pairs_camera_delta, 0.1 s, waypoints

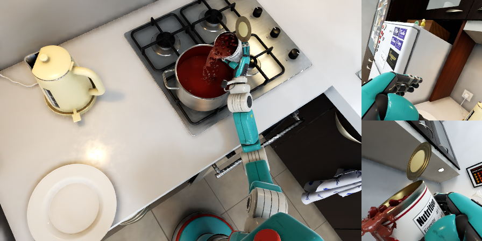R 150 -215 848, -53 -79 31, 67 -61 -41, 63, tips 9 -6 82, 12 72 80, 2 72 82, -8 73 79, -19 69 67. L -54 306 486, -38 -78 49, 92 -27 29, 63, tips 10 8 81, 14 -69 82, 3 -70 83, -8 -70 80, -19 -69 68. Camera 953, 7 -35 -93

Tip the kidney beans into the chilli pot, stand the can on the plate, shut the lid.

R: position x=+1 y=-4 z=-6 rotation rx=+5.6 ry=+7.1 rz=-2.3 grip=-10 thumb thumb_x=+3 thumb_y=+42 thumb_z=-4 index index_x=+0 index_y=-21 index_z=+4 middle middle_x=+1 middle_y=-15 middle_z=+1 ring ring_x=+1 ring_y=-5 ring_z=+1 little little_x=+1 little_y=-1 little_z=+1 | L: position x=+0 y=+1 z=+0 rotation rx=+0.1 ry=+0.0 rz=+0.0
